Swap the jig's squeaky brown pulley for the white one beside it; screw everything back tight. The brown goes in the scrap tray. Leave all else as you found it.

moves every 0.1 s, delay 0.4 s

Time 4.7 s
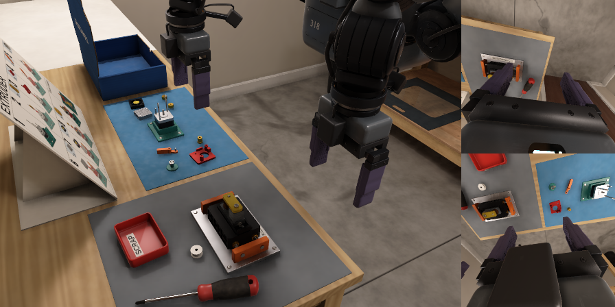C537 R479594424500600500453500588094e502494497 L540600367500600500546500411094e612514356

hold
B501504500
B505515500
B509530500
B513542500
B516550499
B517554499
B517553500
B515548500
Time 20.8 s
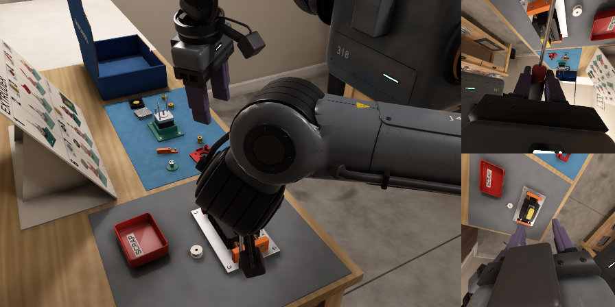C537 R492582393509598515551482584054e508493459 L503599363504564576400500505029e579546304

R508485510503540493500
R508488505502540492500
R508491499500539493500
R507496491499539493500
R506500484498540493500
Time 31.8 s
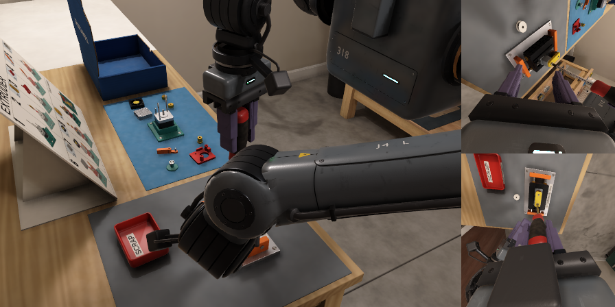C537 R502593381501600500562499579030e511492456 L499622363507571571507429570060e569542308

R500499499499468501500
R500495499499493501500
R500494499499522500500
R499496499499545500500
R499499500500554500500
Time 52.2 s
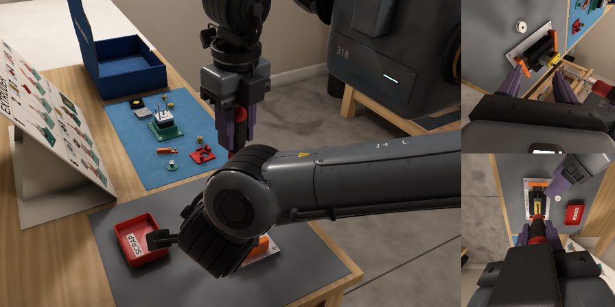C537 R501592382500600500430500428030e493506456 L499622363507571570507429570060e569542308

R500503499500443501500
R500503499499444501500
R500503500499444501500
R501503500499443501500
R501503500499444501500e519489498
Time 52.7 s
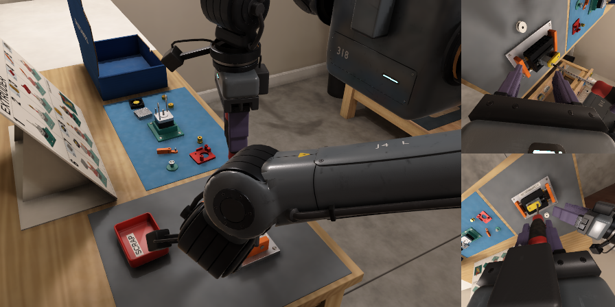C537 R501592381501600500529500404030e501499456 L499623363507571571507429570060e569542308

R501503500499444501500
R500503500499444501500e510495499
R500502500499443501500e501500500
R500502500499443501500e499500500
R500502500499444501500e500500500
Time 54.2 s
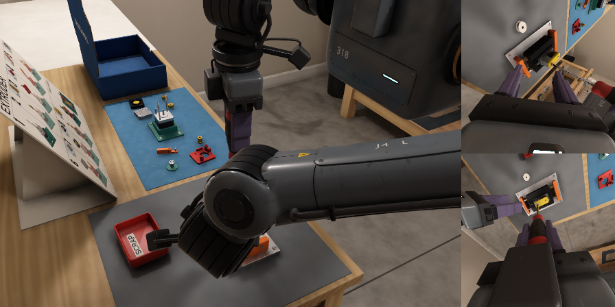C537 R501592381500600501467499594030e515491455 L499623363507571571507429570060e569542308

R500500500500555500500
R500500500500556500500
R500500500500556500500
R500500500500556500500
R500500500500555500500
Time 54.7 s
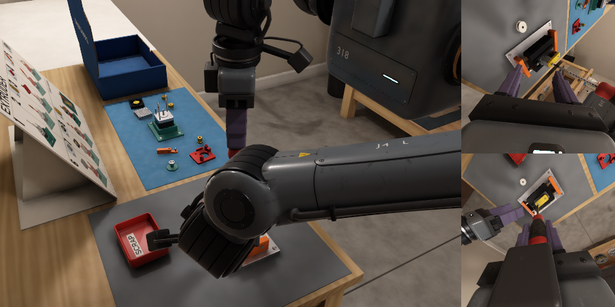C537 R501590381500600500513500599030e511492457 L499622363507571570507429570060e569542308

R500500500500555500500
R499500500500556500500
R499500500501556500500
R500500500501555500500e493508498
R500500500500555500500
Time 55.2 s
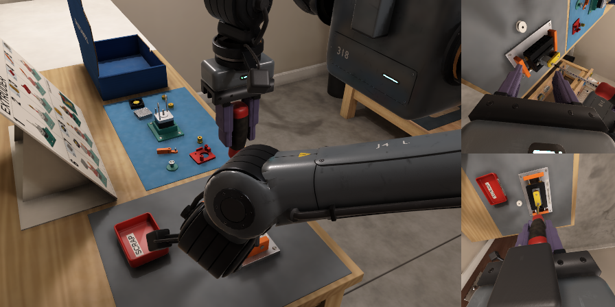C537 R501590381500600500593500536030e501498457 L499622363507571570507429570060e569542308

R499500500500556500500e491509499
R500500500500556500500e494506499
R500500501500556500500e497503500
R500500501500556500500e500500501
R500500501501555500500e499501500
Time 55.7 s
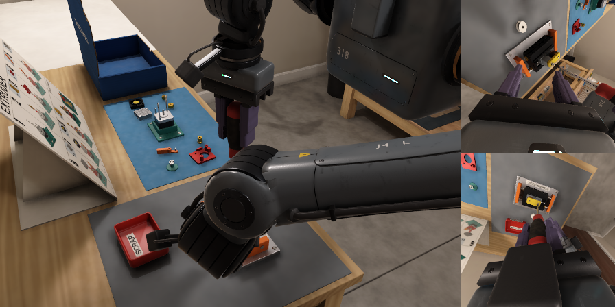C537 R501590381500600500577500436030e495504456 L499623363507571570507429570060e569542308

R500500501501555500500e500499500
R500500500500556500500e500499501
R501500500500556500500e500500501
R501500501500552500500e499501501
R501500501500532500500
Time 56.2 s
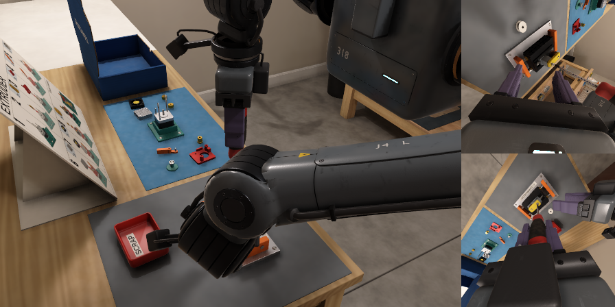C537 R501590381500600500481500402030e493506456 L499622363507571571507429570060e569542308

R500500500500511499500
hold
R500499500500500500500
R500500500
R500501500
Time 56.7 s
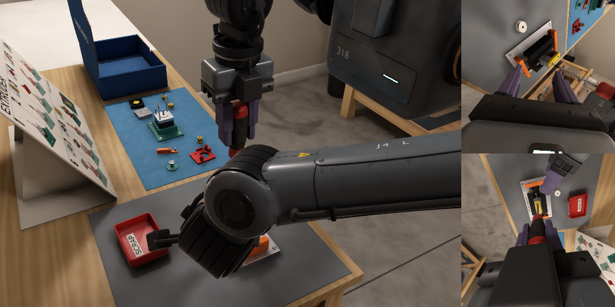C537 R501590382499600500412500453030e493507456 L499623363507571570507429570060e569542308

R499502500
R499504500
R500505500500496500500e501499500
R500504500500477500500e506493500
R500503499500455500500e509490500
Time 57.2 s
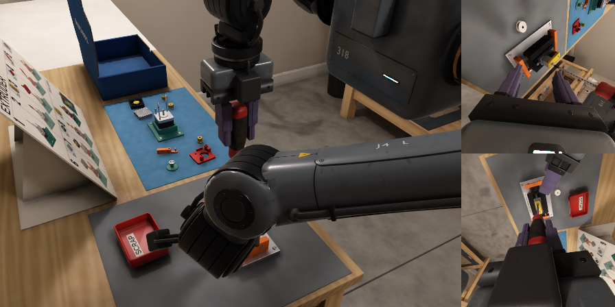C537 R501591382500600500410500457030e492507456 L499623363507571570507429570060e569542308

R500503499500446501500
R500503499499444501500
R500503499499444500500e513489502
R500503499499443501500
R501503499499443501500
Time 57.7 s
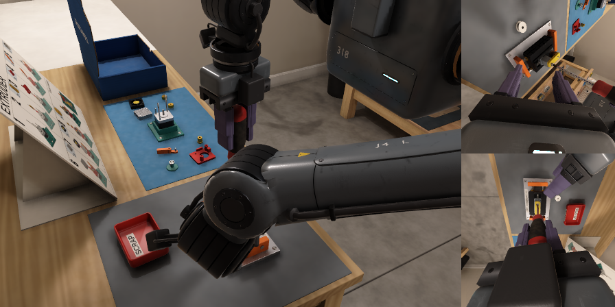C537 R501592381500600500430501428030e494505456 L499622363507571571507429570060e569541308

R500503499499444501500
R500503500499444501500e517488500
R501503500499443501500
R501502500499443501500
R501502500499443501500
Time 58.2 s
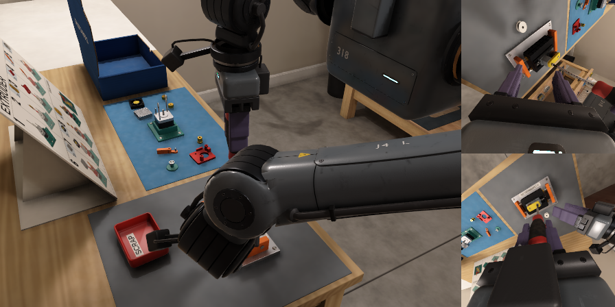C537 R501592381501600500529500404030e502499456 L499623363507571571507429570060e569542308

R500502500499443501500e510495499
R500502500499444501500e504498499
R500502500499444501500e501499500
R500502500499443501500e500500500
R499502500499443500500e500500500
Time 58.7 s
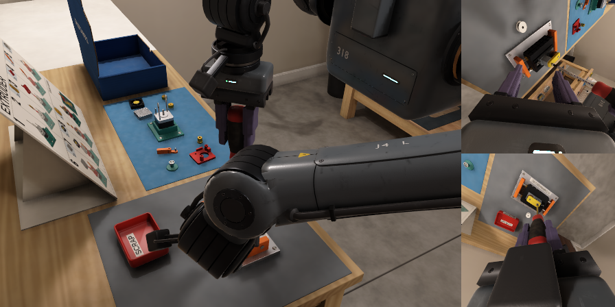C537 R501592381500600500595500469030e511493456 L499623363507571571507429570060e569542308

R499502500499444500500e500500500
R500502500499444501500e498501500
R500502499499443501500e500500500
R499502499499443500500e502499500
R499502499498448500500
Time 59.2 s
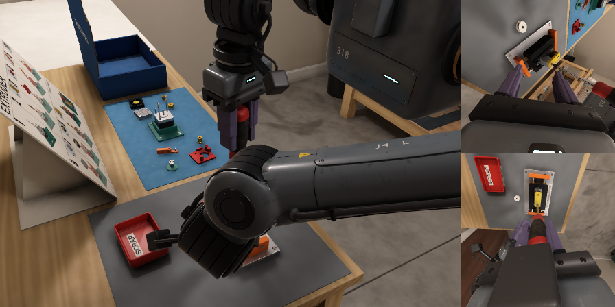C537 R501592381501600501565499576030e512492456 L499623363507571571507429570060e569542308

R500498499498467501500
R500495499499492501500
R500494498499522501500
R499497500499545500500
R500499501500554500500
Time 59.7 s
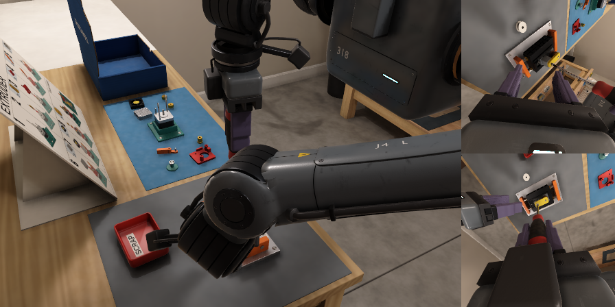C537 R501592381501600501467499594030e513492456 L499623363507571571507429570060e569542308

R500500500500555500500
R500500499500555500500
R500500500500556499500
R500500500500556500500
R500500500501555500500
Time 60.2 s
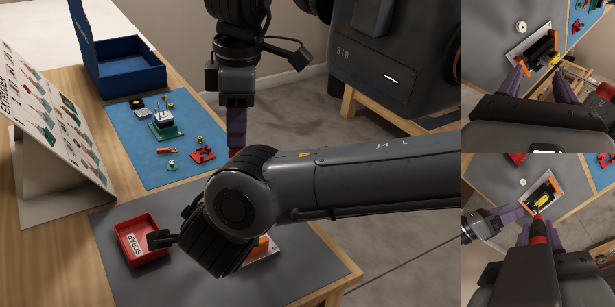C537 R501590381500600500513500599030e510493457 L499622363507571571507429570060e569542308

R500500499501555500500
R499500499500556500500
R500500500500556500500e489510499
R500500500500555500500e493507499
R500500500500555500500
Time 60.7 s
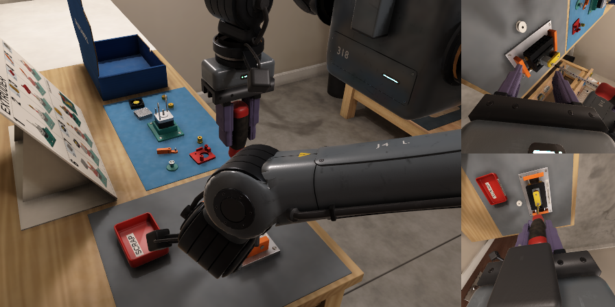C537 R501590381500600500593500536030e501499457 L499622363507571570507429570060e569542308

R499500500500556500500e491510498
R499500500501556500500e497503499
R500500500501556500500e500501499
R500500501500556500500e499500501
R500500501500555500500e500499502
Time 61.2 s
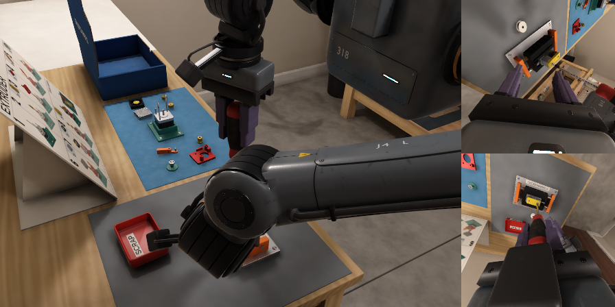C537 R501590381500600500577500436030e495505456 L499623363507571570507429570060e569542308

R500500501500555500500e499500501
R500500501500556500500e500500501
R500500501500556500500e499501500
R500500501500552500500e501499500
R501500500500532499500
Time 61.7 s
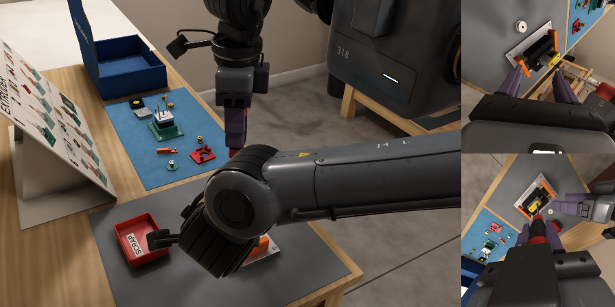C537 R501590381500600500481500402030e493506456 L499622363507571571507429570060e569542308

R501499500500511499500
hold
hold
R499501500
R499503500
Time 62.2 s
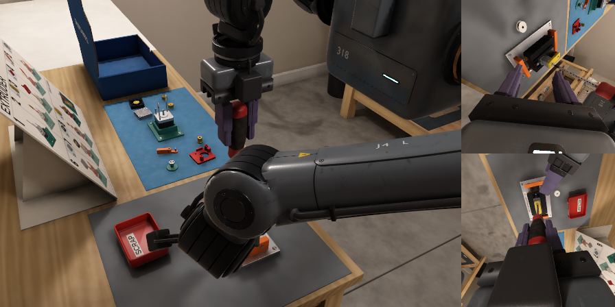C537 R501590382500600500411500455030e493506456 L499623363507571571507429570060e569542308

R499504500
R500505500500496501500
R500504500500477501500e506494499
R500503499500455500500e511489500
R500503499500445500500
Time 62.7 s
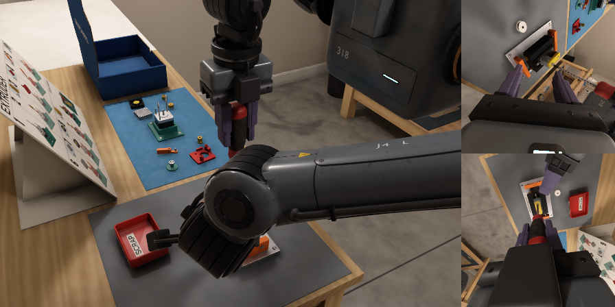C537 R501591382500600500410500457030e493507456 L499622363507571570507429570060e569542308

R500503500500444501500
R500503500499444501500e513488501
R500503500499444501500
R500503500500443501500
R500503499500443501500e517489498
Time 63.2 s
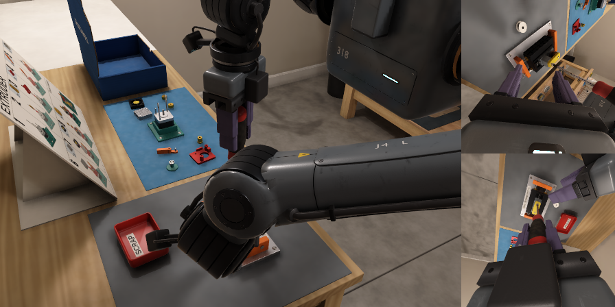C537 R501592381500600500447501415030e496503456 L499623363507571570507429570060e569542308

R500503500499444501500
R501503500499444501500
R501503500499443501500
R501503500499443501500
R500503500499444501500
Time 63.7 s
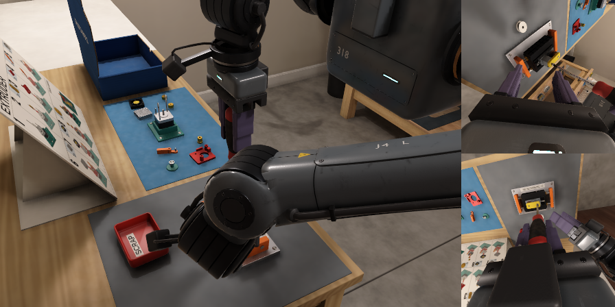C537 R501592381501600501557500418030e504497456 L499623363507571570507429570060e569542308

R500503500499444501500e506498499
R500503500499443501500e499501500
R500502500499444501500e500500500
R500503500499444501500e500499500
R500503500499443501500e500500500
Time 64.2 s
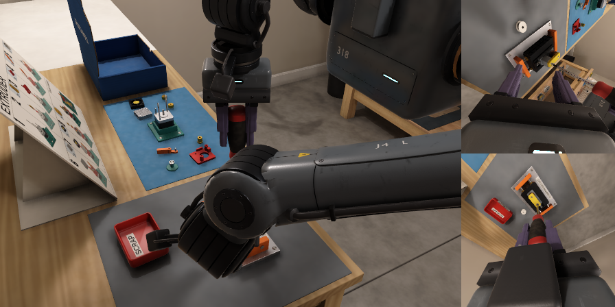C537 R501592381501600500599499510030e512492456 L499623363507571571507429570060e569542308

R499502500499443501500e499500500
R499502500499444501500e499501500
R499502500499444501500e503499500
R499502499499447501500
R499498499499467501500
